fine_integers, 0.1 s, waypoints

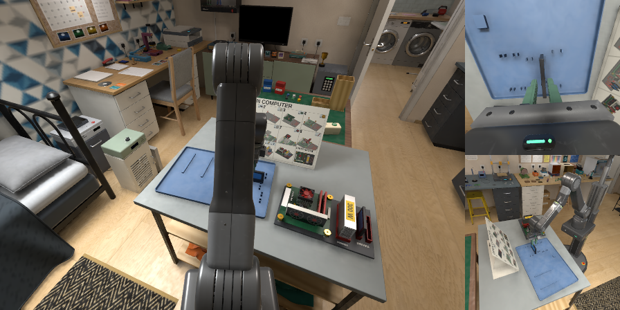R 583 -114 98, -1 -1 -100, 95 -30 0, 21. Base. Camera -83 -3 744, 76 -2 -65, -3 -100 0
58329,-11393,9826,25345,18562,-133,2054,0,0,0

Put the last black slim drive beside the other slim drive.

58316,-11448,9855,25328,18589,-93,2054,15,-46,1
